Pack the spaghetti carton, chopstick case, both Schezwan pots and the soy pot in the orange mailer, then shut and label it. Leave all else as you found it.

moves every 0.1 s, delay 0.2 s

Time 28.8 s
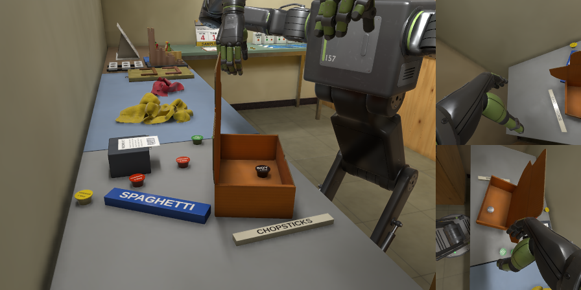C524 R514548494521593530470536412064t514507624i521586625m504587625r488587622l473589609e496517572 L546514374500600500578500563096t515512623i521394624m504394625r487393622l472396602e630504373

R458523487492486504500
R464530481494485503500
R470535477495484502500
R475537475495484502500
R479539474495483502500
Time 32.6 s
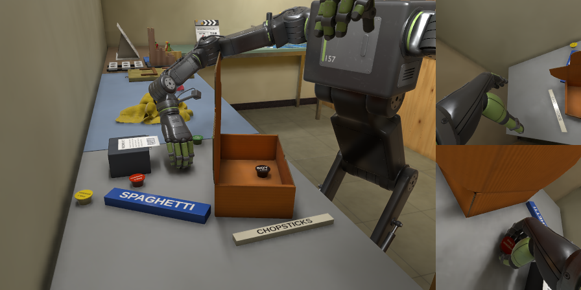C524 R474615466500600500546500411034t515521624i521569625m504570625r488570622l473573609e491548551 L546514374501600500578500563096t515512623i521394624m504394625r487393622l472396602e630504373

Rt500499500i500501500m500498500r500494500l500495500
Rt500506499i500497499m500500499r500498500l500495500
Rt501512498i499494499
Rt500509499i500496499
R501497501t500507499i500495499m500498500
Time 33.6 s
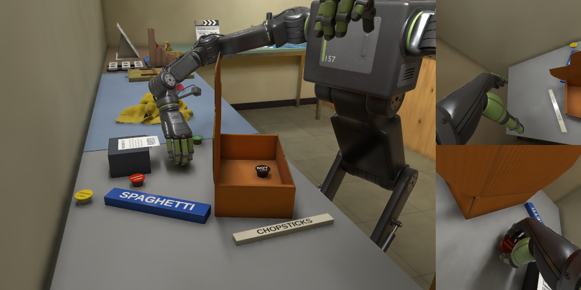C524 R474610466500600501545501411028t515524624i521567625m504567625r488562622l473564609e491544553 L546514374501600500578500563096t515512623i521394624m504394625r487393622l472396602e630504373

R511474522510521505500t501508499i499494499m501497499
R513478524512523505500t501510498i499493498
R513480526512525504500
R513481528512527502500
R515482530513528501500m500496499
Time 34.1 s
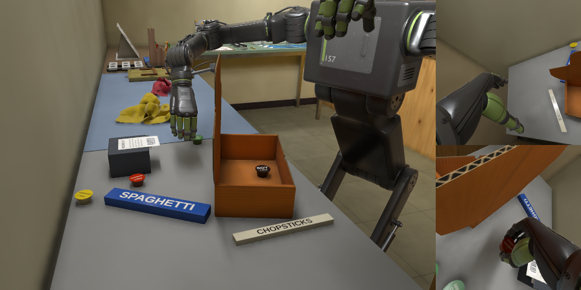C524 R478596476494598517515518403028t515524624i521567626m504567625r488562622l473564609e492535564 L546514374500600500578500563096t515512623i521394624m504394625r487393622l472396602e630504373

R516481532513529500500e504487512
R516481533512529500500e504487510
R517481533511530500500
R519481532510530499500
R520481530510530498500
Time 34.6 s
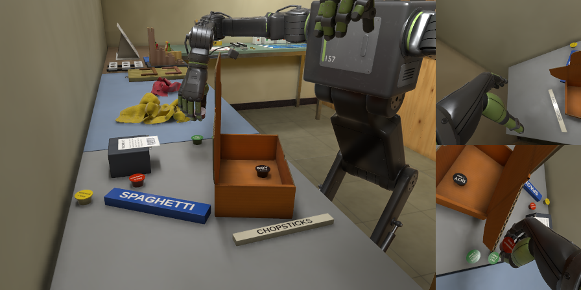C524 R486586493507592539465538415028t515524624i521567625m504567625r488562622l473564609e495528572 L546514374501600500578500563096t515512623i521394624m504394625r487393622l472396602e630505373

R522482528510530498500
R524483524510530498500
R526485520509530498500
R529486513510529498500
R532487505511529498500
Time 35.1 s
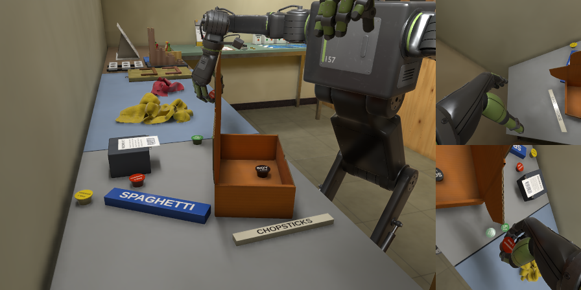C524 R498576509532585543427551454028t515524624i521567625m504567625r488562622l473564609e498525577 L546514374501600500578500563096t515512623i521394624m504394625r487393622l472396602e629505374

R535489495511528498500e485492472 Le500499500
R537491486510525499500e483485464
R538492476509521501500e482477451
R537492468507517502500e485469442
R533489461504509505500e492460434
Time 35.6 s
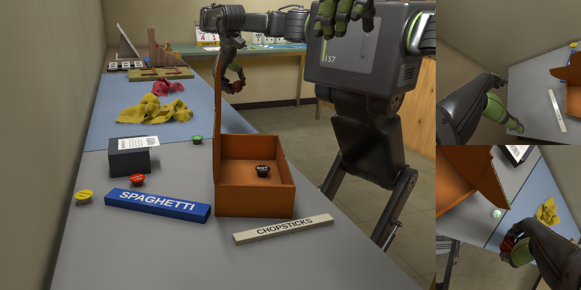C524 R516570509554577534417556505028t515524624i521567625m504567625r488562622l473564609e493521567 L546514374501600499578500563096t515512623i521394624m504394625r487393622l472396602e630504373

R529487456500501509500e501453430
R523487454495491513500e508457435
R516487454490484516500e517458444
R510491459486480516500e518468458
R506498464484479515500
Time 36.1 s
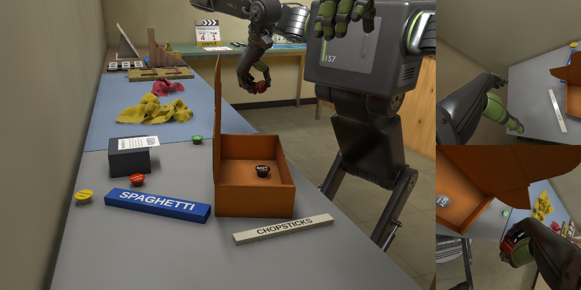C524 R531565488546583531411543514028t515524624i521567625m504567625r488562622l473564609e491500532 L546514374501600500578500563096t515512623i521394624m504394625r487393622l472396602e630504373

R501511469483479514500
R498524472483480513500
R498537478485483510500
R499546484488487507500
R499551490491491504500
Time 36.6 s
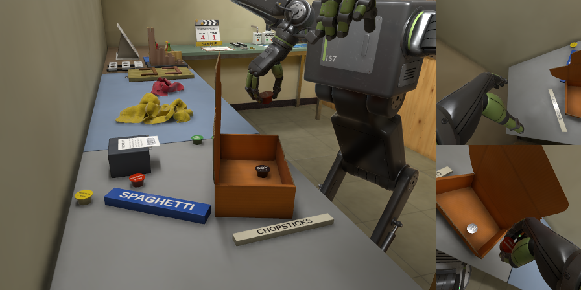C524 R533569467510598516406514470028t515524624i521567625m504567625r488562622l473564609e497493514 L546514374500600500578500563096t515512623i521394624m504394625r487393622l472396602e630504373

R499552494493494502500
R499550498496497502500
R499548500497499501500
R499542501
R500536502
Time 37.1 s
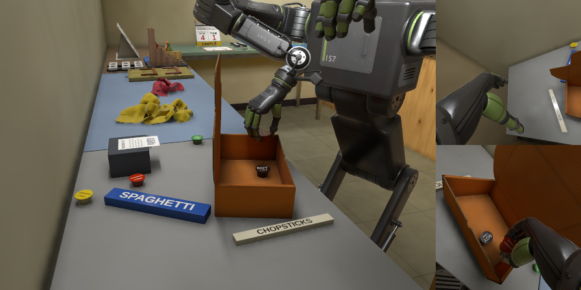C524 R532595460500600502411501454028t515524624i521567625m504567625r488562622l473564609e495512503 L546514373500600500578500563096t515512623i521394624m504394625r487393622l472396602e630504373

R500526502500499500500e499528502
R500517502e498524506
R500511502
R500507501i500494499m500496498
R500503501
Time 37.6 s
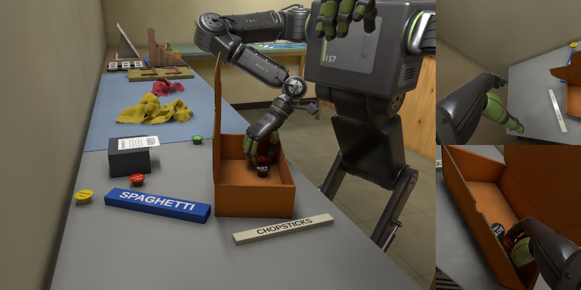C524 R532613460500600501412500453028t515524624i521567625m504567625r488562622l473564609e494529502 L546514373500600500578500563096t515512623i521394624m504394625r487393622l472396602e630504373

hold
hold
R500499501500500500500
hold
hold
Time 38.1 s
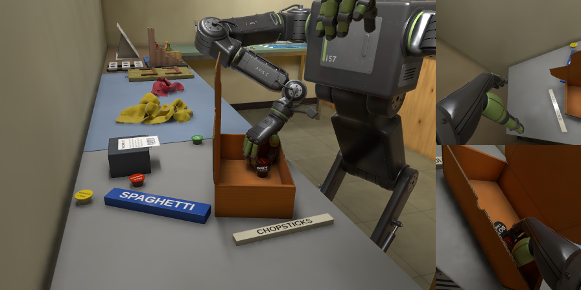C524 R532615460500600500412500453027t515524624i521566625m504566624r488562622l473564609e494530502 L546514373500600500578500563096t515512623i521394624m504394625r487393622l472396602e630504373

hold
hold
R500499501
hold
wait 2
Rt500504499i500497499m500498499
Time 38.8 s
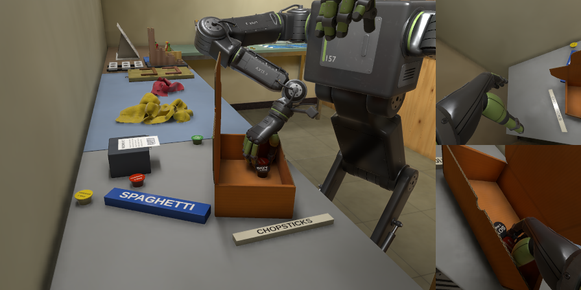C524 R532614459500600500412500453028t515524624i521566625m504567625r488562622l473564609e494530502 L546514373500600500578500563096t515512623i521394624m504394625r487393622l472396602e630504373

Rt500499500i500501500m500501500
Rt500498500i500503500m500502500r500503500l500503500
Rt500496500i500505500m500504500r500505500l500505500
Rt500489500i500513500m500511500r500516500l500518500
Rt500485500i500517500m500517500r500522500l499522500
Rl500517500
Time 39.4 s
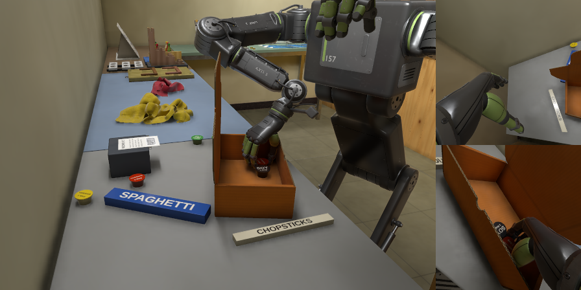C524 R532614459500600500412500453035t515520624i521571625m504570625r488566622l473568609e494530502 L546514373500600500578500563096t515512623i521394624m504394625r487393622l472396602e630504373

Rt500491500r500510499
Rl501502499
Rt500497500
Rm500501501l500502499
Rl499504499
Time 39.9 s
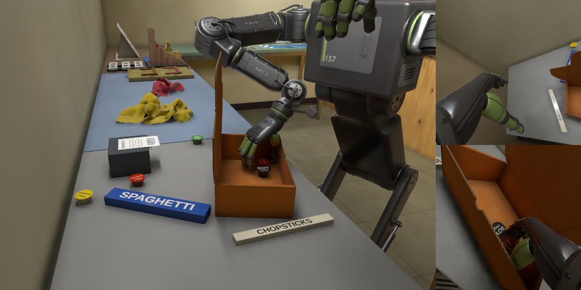C524 R532614459500600500412500453066t515505624i521586625m504586625r488587621l473587610e494530502 L546514373500600500578500563096t515512623i521394624m504394625r487393622l472396602e630504373

Rt501501500
hold
R501494502t501502500l500501500
R501487502l500499500
R500474501
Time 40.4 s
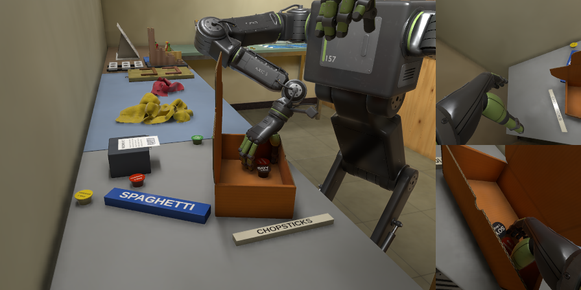C524 R532614460500600500412500453066t515505624i521586625m504587626r488587621l472590609e494530502 L546514373500600500578500563096t515512623i521394624m504394625r487393622l472396602e630504373

R500460501t500501500l500499500e498471506
R500450499e498463508
R501446498501500501500e501461507
R500445495e502461509
R500446493501499501500e504462510
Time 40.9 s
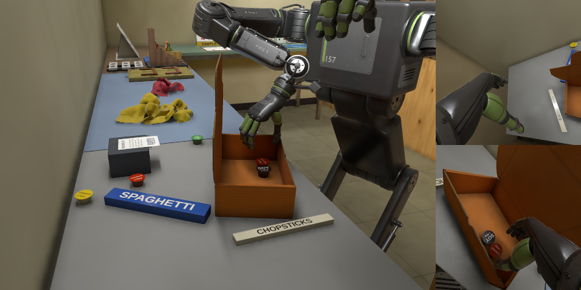C524 R532595459500600500412500453065t516507624i521586625m504587626r488587621l472589609e493519505 L546514374500600500578500563096t515512623i521394624m504394625r487393622l472396602e630505374

R498445491502499501500e507463510
R497446489502499502500
R496446486502498502500
R495447483503497503500
R492448482503497503500
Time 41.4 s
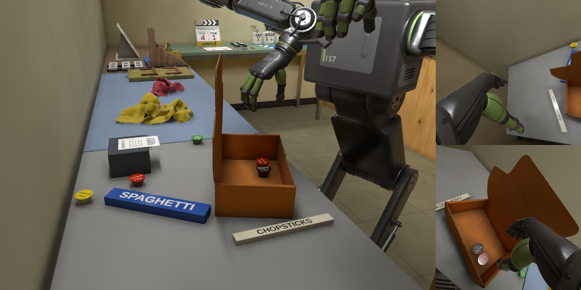C524 R531565454496600503412498452065t515507624i521586625m504587626r488587621l472589609e496498510 L546514373500600500578500563096t515512623i521394624m504394625r487393622l472396602e630504373

R489450481503496503500e510477506
R482453481502495502500e507482509
R475455483502494502500
R466461489501494502500
R458468494500493501500
